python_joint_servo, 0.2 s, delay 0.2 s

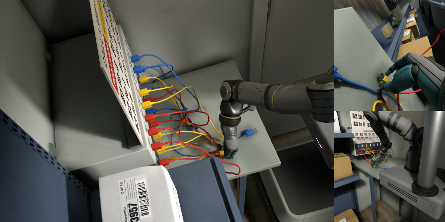R joints 133 -58 117 123 107 79 -163, 442 38 860, 28 -4 -96, 17 99 0, 9, tips 13 24 104, 13 55 105, 5 36 62. Torso joints 579. Base. Camera 565 491 1883, 2 -54 -84, -96 22 -17
arm.servo_j([2.322, -1.012, 2.044, 2.148, 1.859, 1.374, -2.841])
arm.gripper.move(0.009)
arm.move_thumb(0.013, 0.024, 0.104)
arm.move_index(0.013, 0.055, 0.105)
arm.move_middle(0.005, 0.036, 0.062)
torso.move(0.579)
base.move(0.000, 0.000, 0.000)

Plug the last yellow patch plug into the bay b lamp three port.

arm.servo_j([2.329, -1.021, 2.054, 2.143, 1.869, 1.372, -2.846])
arm.gripper.move(0.001)
arm.move_thumb(0.012, 0.029, 0.104)
arm.move_index(0.013, 0.048, 0.105)
arm.move_middle(0.005, 0.037, 0.062)
